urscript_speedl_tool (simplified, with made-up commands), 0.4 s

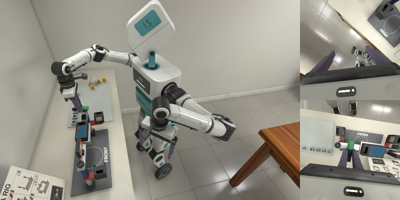R -365 648 630, 7 100 2, 24 0 -97, 17. L 53 640 387, 0 100 0, -88 0 47, 128. Base. Camera 989, 3 67 74, 100 -4 0

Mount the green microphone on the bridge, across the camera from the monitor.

right: speedl(in_tool([0.002, -0.004, 0.029, -0.01, 0.13, -0.02]), a=5)
right: rq_move(255)
left: speedl(in_tool([0.000, 0.000, 0.000, 0.00, 0.00, 0.00]), a=5)
left: rq_move(0)
set_base([0.000, 0.000, 0.000])
